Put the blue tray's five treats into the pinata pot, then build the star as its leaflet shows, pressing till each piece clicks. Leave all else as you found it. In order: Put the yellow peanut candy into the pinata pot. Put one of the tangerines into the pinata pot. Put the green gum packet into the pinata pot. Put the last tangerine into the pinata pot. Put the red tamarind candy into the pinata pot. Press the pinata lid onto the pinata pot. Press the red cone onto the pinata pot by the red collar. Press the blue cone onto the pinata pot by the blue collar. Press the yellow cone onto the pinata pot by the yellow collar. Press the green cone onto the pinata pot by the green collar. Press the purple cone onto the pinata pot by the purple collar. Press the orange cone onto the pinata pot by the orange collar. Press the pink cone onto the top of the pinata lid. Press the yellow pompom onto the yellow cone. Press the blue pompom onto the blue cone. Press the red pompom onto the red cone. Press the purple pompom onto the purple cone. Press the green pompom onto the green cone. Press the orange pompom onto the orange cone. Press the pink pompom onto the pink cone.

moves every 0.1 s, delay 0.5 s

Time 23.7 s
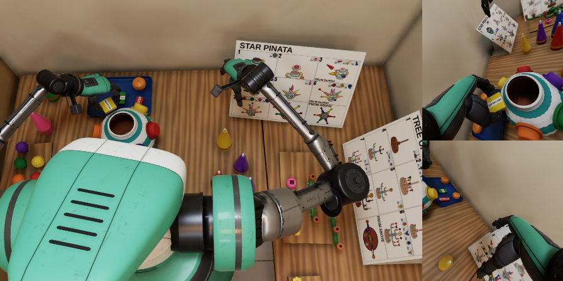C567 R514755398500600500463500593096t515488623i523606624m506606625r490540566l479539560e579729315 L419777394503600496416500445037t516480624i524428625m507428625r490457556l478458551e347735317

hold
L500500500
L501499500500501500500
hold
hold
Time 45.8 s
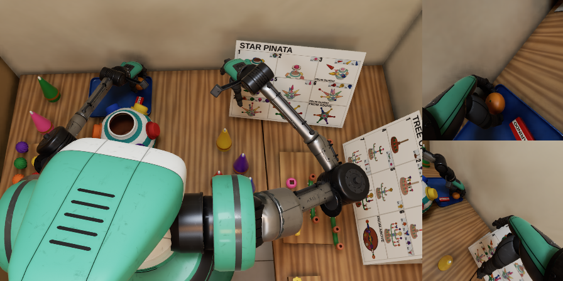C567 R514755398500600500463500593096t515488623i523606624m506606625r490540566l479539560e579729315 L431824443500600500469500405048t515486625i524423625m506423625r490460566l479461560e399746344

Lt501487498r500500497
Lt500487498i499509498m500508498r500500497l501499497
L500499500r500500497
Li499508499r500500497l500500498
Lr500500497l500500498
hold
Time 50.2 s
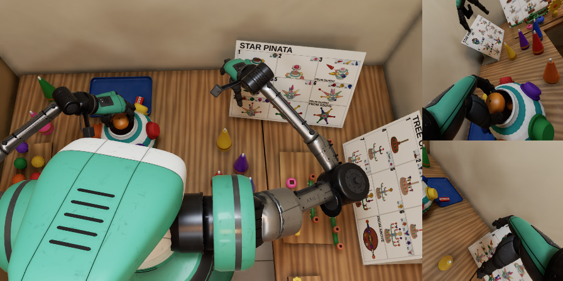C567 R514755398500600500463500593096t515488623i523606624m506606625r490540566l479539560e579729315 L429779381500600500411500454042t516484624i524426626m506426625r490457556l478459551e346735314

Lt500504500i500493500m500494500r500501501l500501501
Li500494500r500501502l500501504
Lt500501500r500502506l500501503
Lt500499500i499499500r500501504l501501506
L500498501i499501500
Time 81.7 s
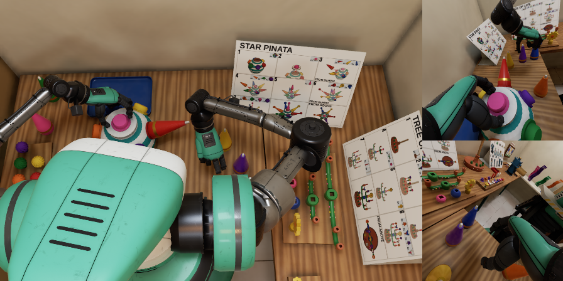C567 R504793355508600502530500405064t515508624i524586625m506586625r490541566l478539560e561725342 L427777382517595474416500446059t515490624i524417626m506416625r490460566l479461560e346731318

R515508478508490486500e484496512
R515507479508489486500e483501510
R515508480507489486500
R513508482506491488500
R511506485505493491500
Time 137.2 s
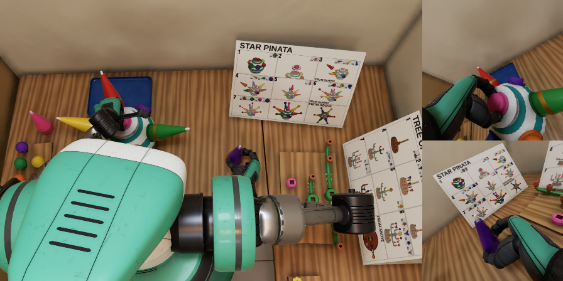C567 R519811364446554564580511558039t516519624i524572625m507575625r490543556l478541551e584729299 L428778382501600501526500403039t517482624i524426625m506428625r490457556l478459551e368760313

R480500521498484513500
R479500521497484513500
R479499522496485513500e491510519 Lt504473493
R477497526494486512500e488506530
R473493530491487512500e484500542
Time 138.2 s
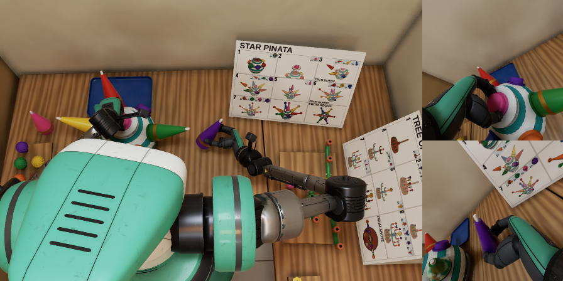C567 R496808383404520518525543587039t516519624i524572625m507575625r490543556l478541551e580732310 L428778382501600501526500404039t516481624i524426625m506428625r490457556l478459551e368760313

R469477540480497502500
R469479534481497502500
R468482527483498501500
R471492512489499501500
R476499500494500501500
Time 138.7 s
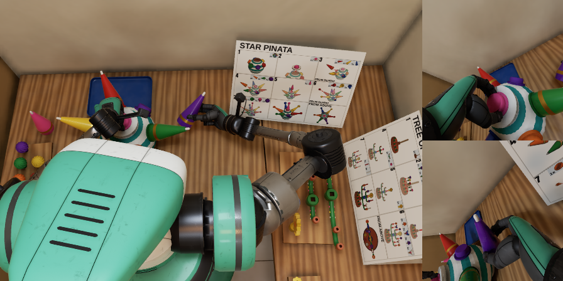C567 R480800400400506498503567574039t516519624i524572625m507575625r490543556l478541551e567722338 L428778382501600501526500404039t516482624i524427625m506428625r490457556l478459551e368760313

R487503495 Lt503473493
R495501498
Rt501525494m499488497
hold
hold
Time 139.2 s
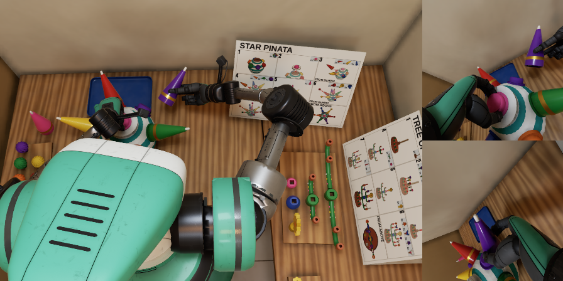C567 R464791415400502492497586552039t516519624i524572625m507575625r490543556l478541551e544708356 L428778382501600501526500404039t516482624i524427625m506428625r490457556l478459551e368760313

hold
hold
R499501500
hold
hold
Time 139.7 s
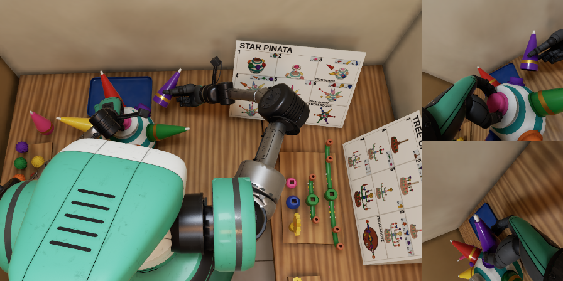C567 R461792413400501492497587550039t516519624i524572625m506575625r490543556l478541551e543709356 L428778382501600501526500404039t515482624i524427625m506428625r490457556l478459551e368760313

R500500501
hold
R499500501
R493500500500499499500
R485499500
R479499499500499499500
R477499499500499500500
R480501497500499500500
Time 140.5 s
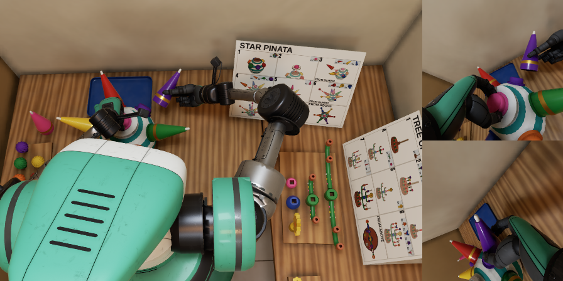C567 R461792413400501492497587550039t516519624i524572625m506575625r490543556l478541551e543709356 L428778382501600501526500404039t515482624i524427625m506428625r490457556l478459551e368760313

R485502495
R490504493
R493504493
R496503495 Lt502473493
R498501498
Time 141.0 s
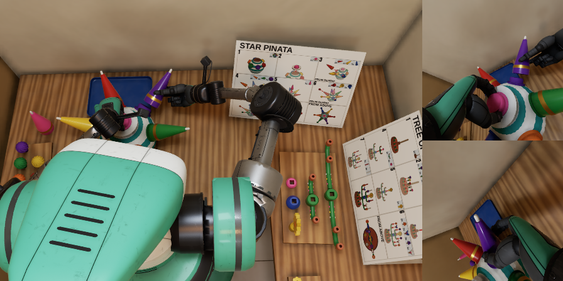C567 R452792413400502490497587550039t516519624i524572625m506575625r490543556l478541551e538709358 L428778382501600501526500404039t515482624i524427625m506428625r490457556l478459551e368760313

hold
Rt500525494i498487497m500487496
hold
R499501498
R497503496
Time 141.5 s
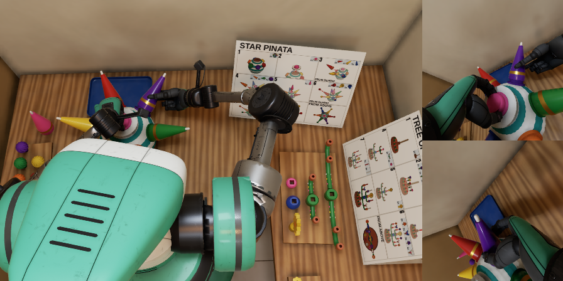C567 R448793410400502490497587550040t516519624i524572625m506575625r490543556l478541551e537711358 L428778382501600501526500404039t515482624i524427625m506428625r490457556l478459551e368760313

R495504494
R495503494500499500500
R495503494e501504499
R494504492e503506498
R493505490
R491506488
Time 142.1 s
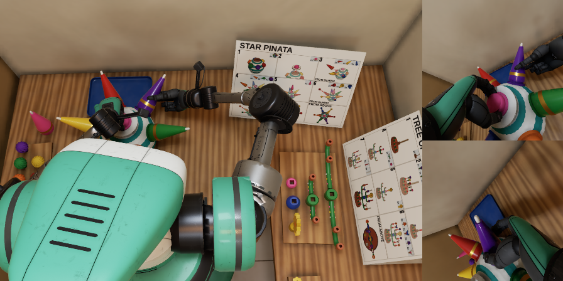C567 R448794409400502490497587550040t514519624i523572625m506576625r490543556l478541551e538712358 L428778382501600501527500404039t515482624i524427625m506428625r490457556l478459551e368760313

R491505488499499499500
Rt500526494i498487497
hold
hold
R495503494
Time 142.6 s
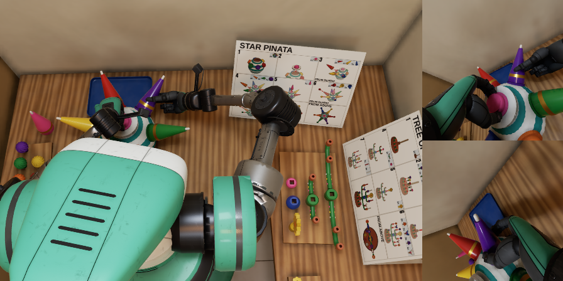C567 R447795408400502491497586550040t517519624i524572625m507575625r490543556l478541551e539714357 L428778382501600500527500404039t514482624i524427625m506428625r490457556l478459551e368760313

R497501497t499520496i498491498m499491498
R497500499t500507499i499497499m500497499
R498500499t501499500i500501500m500501500
R498500499t501499500i500501500m500501500
Rt501498500i500502500m500501500
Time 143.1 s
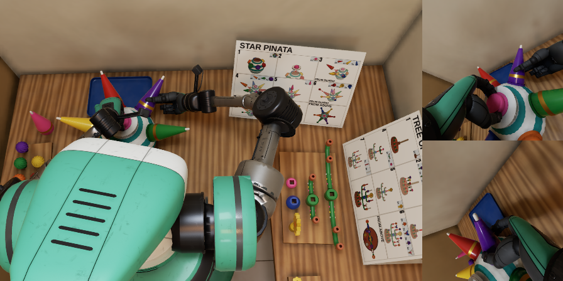C567 R447795407400502491497586551040t518518624i525572625m507575625r490543556l478541551e540714357 L428778382501600500527500404039t514482624i523427625m506428625r490457556l478459551e368760313

Rt500498500i500502500m500502500
R501500500t499495500i500507500m500505500r500499501l500499501
R511499501t498496500m499505500r500499502l501498503
R524499502t498498500i499503500m499503500r500498506l500498505
R538500502502499500500t498499500i499501500m499500500r500499504
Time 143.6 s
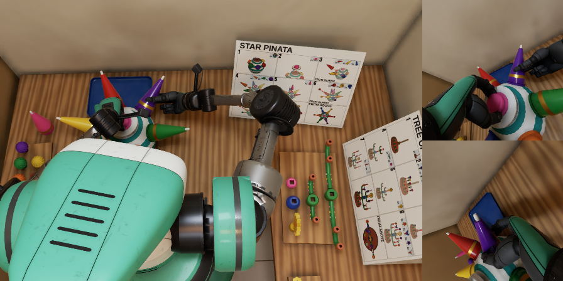C567 R446795407401502490497587550044t518517624i525574625m507577625r490543556l478541551e538713357 L428778382501600501527500404039t515482624i523427625m506428625r490457556l478459551e368760313

R544502499505497499500i499501500l500500502
R539505493511494498500t499499500r500500502l501500502
R527507488515492498500t499498500i500502500m500501500
R520509485518490498500r500500502
R518509484518490498500t500498500i500502500m500502500r500500502l500500502
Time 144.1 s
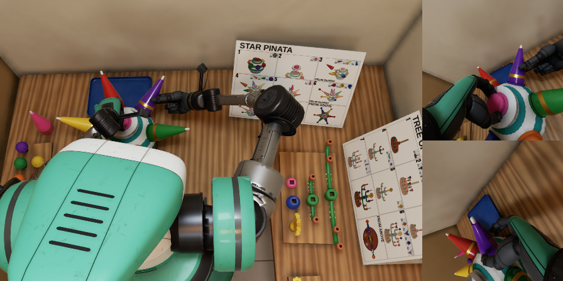C567 R453794407401503490497587550055t517512624i524581625m507583625r490541560l478539555e541712357 L428778382501600501527500404039t515482624i523427625m506428625r490457556l478459551e368760313

R517509484518491497500i500502500r500500502
R516509483518491497500t500498500i500502500m500502500r500500502l500500502
R515508480518490497500
R512507477518490497500i500502500m500502500r500499501
R509505474517490497500t500499500i500501500
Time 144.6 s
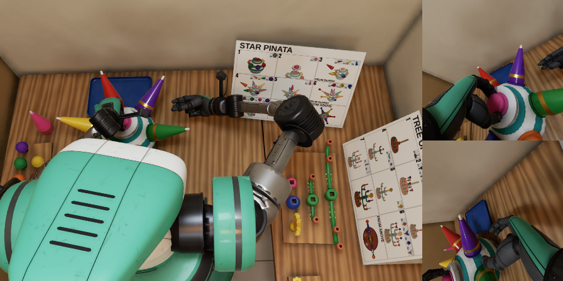C567 R469797402403509479492573568058t515510624i524583625m506583625r490541563l479539558e553713351 L428778382501600501527500404039t515482624i523427625m506428625r490457556l478459551e368760313

R506505471517490496500t500499500i500501500
R503504468517490496500t500499500
R500503464517490496500t500499500i500501500m500501500
R497502461517489496500e516503481
R495501458517489495500e515501481
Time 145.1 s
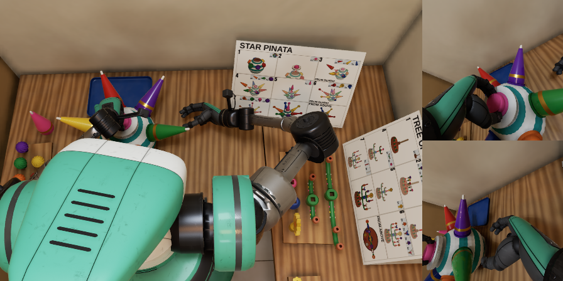C567 R476802392408523469483549586062t515508624i524586625m506586625r490540566l478539560e562719343 L428778382501600501527500404039t515482624i523427625m506428625r490457556l478459551e368760313

R492501455516490494500e514501481
R490499453516490494500e513502480
R489499456514490495500
R491499463512491496500
R493500473509494497500
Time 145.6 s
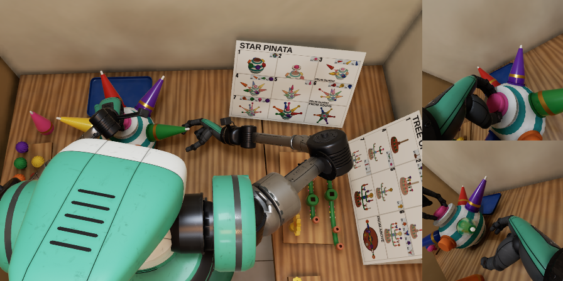C567 R477804373416540463470523592064t515507624i524587625m506587625r490540566l478539560e571721333 L428778382501600501527500404039t515482624i523427625m506428625r490457556l478459551e368760313

R495500482506496498500
R497500490
hold
hold
hold
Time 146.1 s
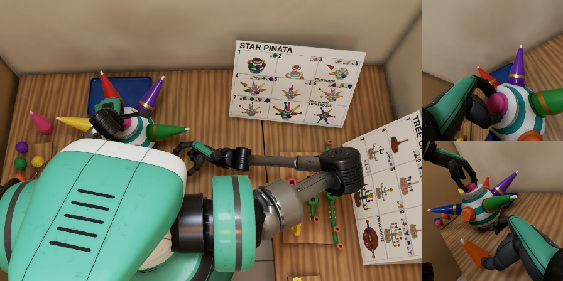C567 R473804352427557463456503590065t515507624i524587625m506587625r490540566l478539560e577723323 L428778382501600501527500404039t515482624i523427625m506428625r490457556l478459551e368760313

hold
R494506498 L500502500
R489513496 L500500500
R484519493 L500500500500498500500
R483521492 L500500500500496500500
R483523491 L500500500500492500500
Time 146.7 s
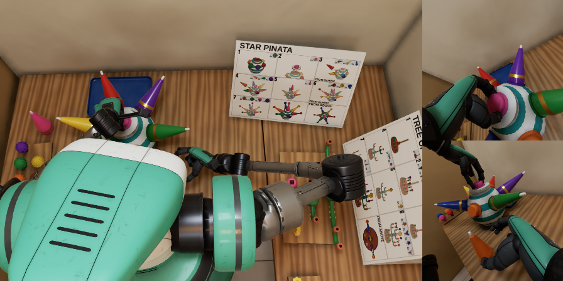C567 R472804349428559463454500589065t515507624i524587625m506587625r490540566l478539560e579725319 L428778382501600501527500404039t515482624i523427625m506428625r490457556l478459551e368760313

R484522492t500502500i500498500m500497500 L500500500500488501500
R488518494t500505500i500495500m500495500 L500500500500485501500
R492512496501500500500 L499500500500485500500
R496506498t500504500i500495500m500495500 L499500499500488500500t509473493i498514497e509502506
Rt500504500i500495500m500495500 L499500499500492500500
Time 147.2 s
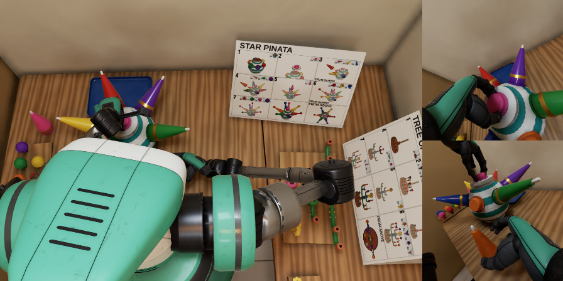C567 R466812346428559463454500589065t515507624i524587625m506587625r490540566l478539560e575733319 L428778382501600500530500405039t514482624i524427625m506428625r490457556l478459551e369761313

R499500499t500504500i500495500m500495500 L499503499499498500500t512473493m499513496
Rt500504500i500495500m500495500 L500505499499504500500
Rt500504500i500495500m500495500 L500505499t513473493
Rt500499500i500495500m500501500 L500505499
Ri500495500m500501500
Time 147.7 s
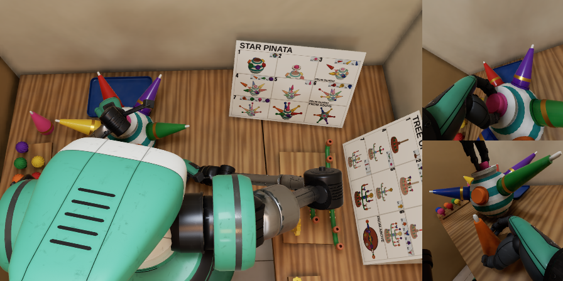C567 R461819344428559463454500589053t515512625i524581626m506581625r490540566l478539560e571742317 L428778382500600501550501413039t509481624i524428625m507426626r490457556l478459551e375763316

Ri500494500 Lt513473493
Rt500511499i500496499m500495499r500500499l500500499
Rt501522496i499493498m500490498r500500497l501500497
Rt502529494i498489497m500487497 Lt514473493
Rt502526494r500500497l501501497
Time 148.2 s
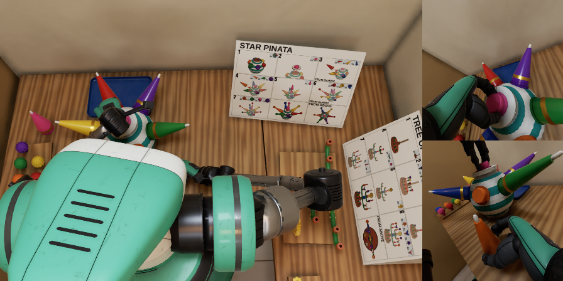C567 R461819343428559463454500589046t515514625i524573626m506577625r490540566l478539560e571742317 L428778382500600501547501412039t510481624i525427625m506427625r490457556l478459551e374762316

Rt502527494i499486497m499487497r500500497l501500497
Rr500500497l500500498
Rr500500497l500500498 Lt515472493i497515497
hold
R500498500m500487496r500501497l500501498
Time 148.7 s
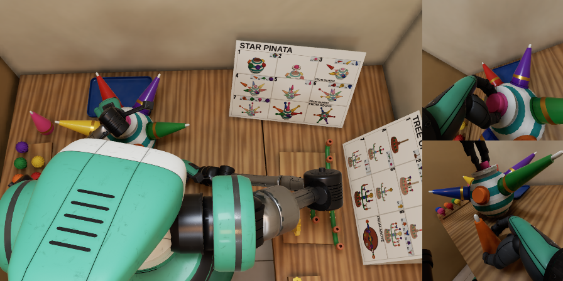C567 R461819343428559463454500589041t516517624i524572625m507575625r490540563l479539557e571742317 L428778382500600501547501412039t511481624i525427625m506427625r490457556l478459551e374762316

R500487500501500501500 Lt516472492
R500475500503499502500
R501471500508498504500r499501499l500501499
R501474499513497507500e508492492
R500479498517496509500e506495493
R500482499518496509500r500501499l500501499e504497495
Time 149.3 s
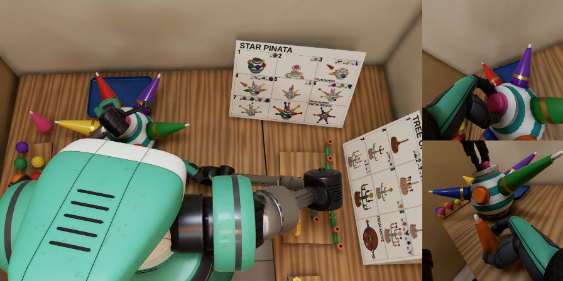C567 R461818343428559463454500589040t516517624i524571625m506574625r490540559l479540553e571742317 L428778382500600501547501412039t512481624i525427625m506427625r490457556l478459551e373762316

R500483498518496509500
R501483499518496509500
R501483499518496510500 Li496516496
R500484499518496510500
R500484500518497509500
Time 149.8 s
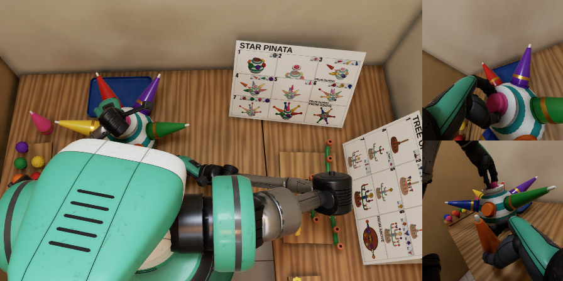C567 R461806343424558471452481586040t516517624i524570625m507574625r490541557l478541552e576738313 L428778382500600501547501412039t512481624i525427626m506427625r490457556l478459551e373762315

R500485500518497509500
R500486501518498510500
R499487501518498510500
R499488502518499510500
R499489503518500510500
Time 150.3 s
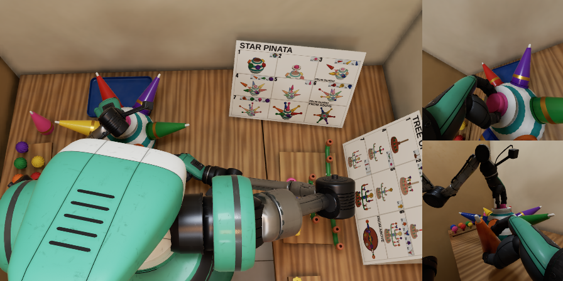C567 R461797343417553484453447571040t516517624i524570625m507574625r490542556l478542551e577738310 L428778382500600501546501411039t512481624i524427625m506427625r490457556l478459551e373762315

R496491505516501509500
R493495507514500508500
R488501511509500505500
R486505513504500502500
R490505510
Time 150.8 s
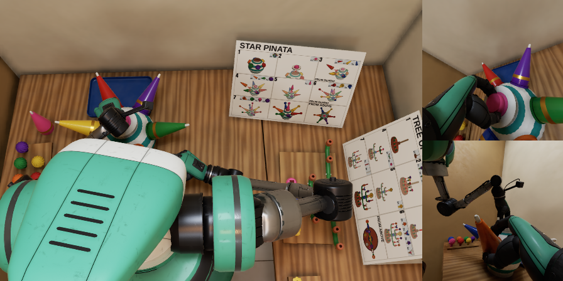C567 R461790343409542497462421547040t516517624i524570625m507574625r490542556l478542551e575741310 L428778382500600501546501411039t512481624i524427625m506427625r490457556l478459551e373762315

R497502504500500500500
hold
hold
R500500501
hold
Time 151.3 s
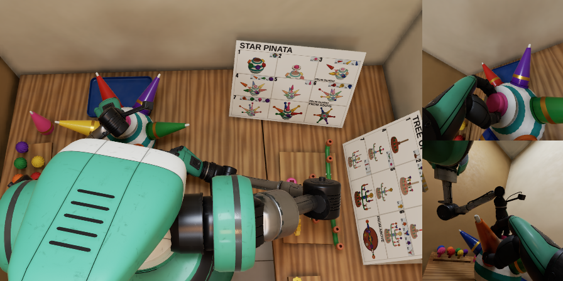C567 R456788348405531505472409530040t516517625i524570625m507574625r490542556l478542551e570747312 L428778382500600501546501411039t512481624i524427625m506427625r490457556l478459551e373762315

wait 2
R493501499501501500500
R485502498501502500500
R479503498501502499500
R479503499500502499500
R482504501500502499500
